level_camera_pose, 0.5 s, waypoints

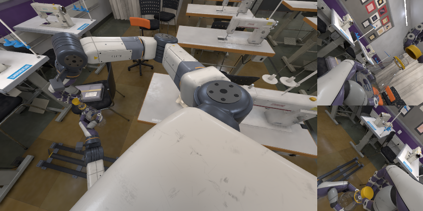R -349 364 262, 0 100 0, -99 0 -13, 23, tips 15 29 124, 20 69 126, 4 66 125, -12 62 122, -27 64 109. L -340 495 284, 29 -11 95, 96 3 -29, 34, tips 15 -24 123, 21 -76 125, 5 -71 122, -12 -73 120, -28 -103 103. Base. Head -51 57. Camera 715, 0 84 54, 100 0 0
R413591315500600500401500487023t500500500i500500500m500500500r500500500l500500500 L415624321529489595596503471034t500500500i500500500m500500500r500500500l500500500 B500500500 E500500

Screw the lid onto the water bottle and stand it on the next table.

R413592316500600500401500487009t503523492i499481494m500493497 L415624321529489595596503471020t502480495i500514498m500503499r500503500
